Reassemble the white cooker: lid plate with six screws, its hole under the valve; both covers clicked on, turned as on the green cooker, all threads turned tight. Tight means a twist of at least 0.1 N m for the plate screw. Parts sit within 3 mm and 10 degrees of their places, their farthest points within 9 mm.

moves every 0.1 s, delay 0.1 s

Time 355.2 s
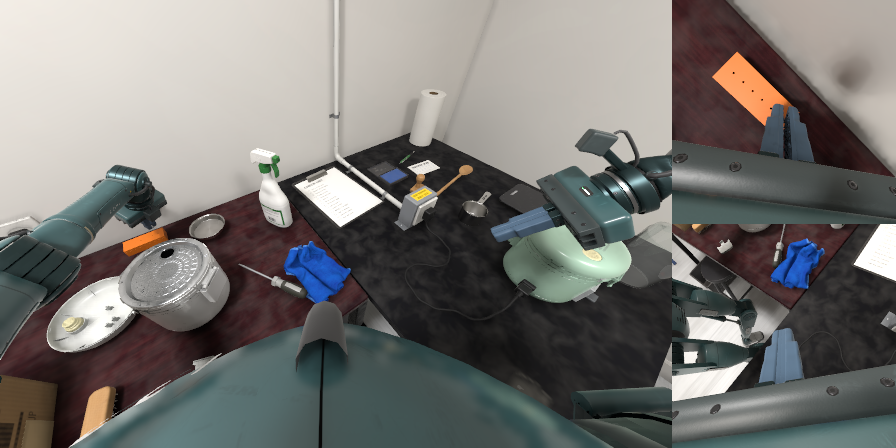C547 R563571313430571510514501599000e630536239 L352627373461591517539500592004e391565292 E498547

L514482484500518500500
L515482484499518499500
L516482484499518499500
L516482484500519499500
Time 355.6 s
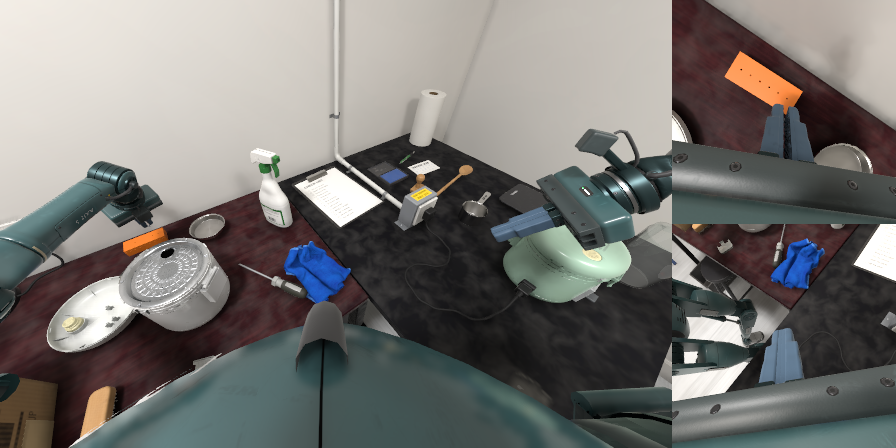C547 R563571313430571510514501599000e630536239 L358619367466590526560500580004e378564278 E498547

L516482485500519500500
L515482485500518500500
L515482485499518499500
L516481485499519499500
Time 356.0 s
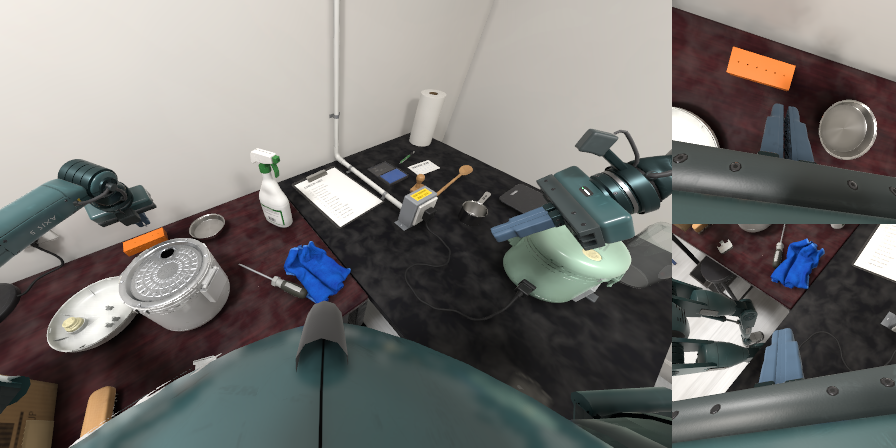C547 R563571313430571510514501599000e630536239 L365611360474590534580500560004e370560267 E498547

L516482484500518499500
L516482484500518500500
L516483484500518500500
L516485483500519500500
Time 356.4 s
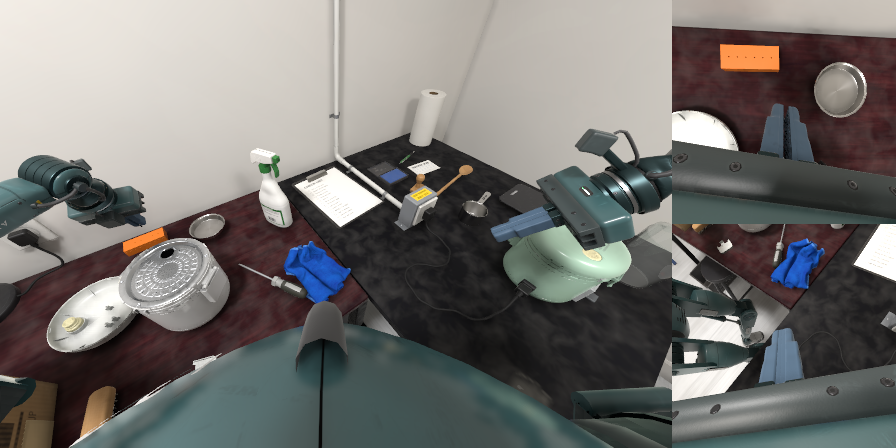C547 R563571313430571510514501599000e630536239 L372603353485591540593500536004e365554258 E498547

L517488482499518499500
L518490481499518499500
L519493480499519500500
L519496480500518500500
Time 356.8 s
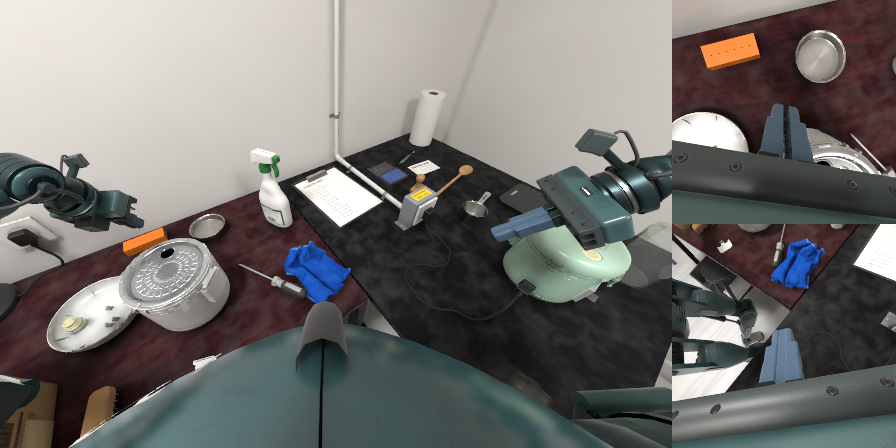C547 R563571313430571510514501599000e630536239 L380598345496591542600500508004e362547249 E498547

L519498479500518499500
L520500478499518499500
L521500477500519500500
L520500477500519500500
